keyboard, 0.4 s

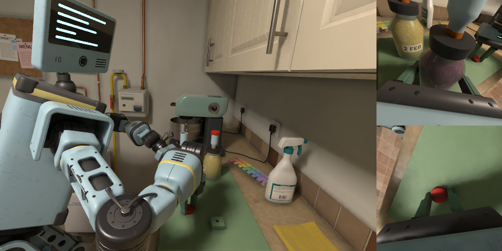R 28 455 562, -1 100 0, 66 1 75, 38. L -3 411 776, 77 42 -48, -53 0 -85, 86. Base. Camera 478, 2 27 96, 100 -6 0

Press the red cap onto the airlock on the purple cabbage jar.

R> a1 r42 w10 x10 L> x10
